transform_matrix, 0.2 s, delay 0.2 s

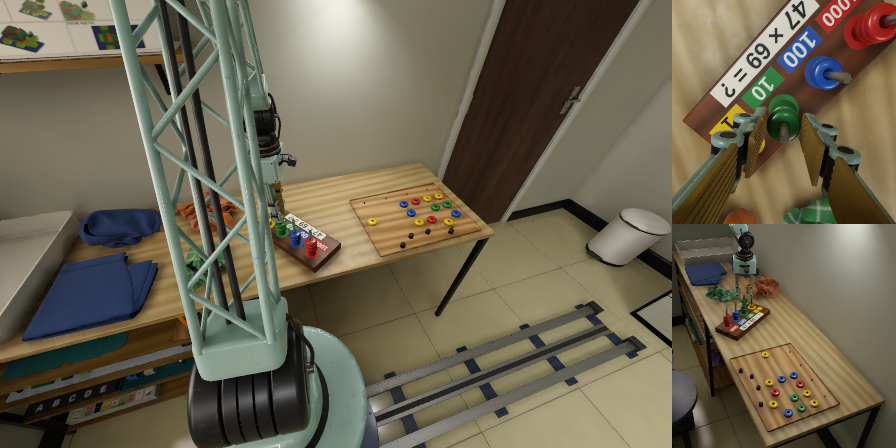R -53 -568 142, 0 1 -100, 35 94 1, 39. Base. Head -108 44. Camera -45 131 727, -22 -69 -69, -95 31 0
matrix: -0.937 0.350 0.001 -0.053 0.350 0.937 0.005 -0.568 0.000 0.005 -1.000 0.142; gripper: 0.039
base: 0.000 0.000 0.000
head: -1.883 0.767

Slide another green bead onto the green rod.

matrix: -0.937 0.350 -0.002 -0.053 0.350 0.937 -0.004 -0.568 0.000 -0.004 -1.000 0.117; gripper: 0.055
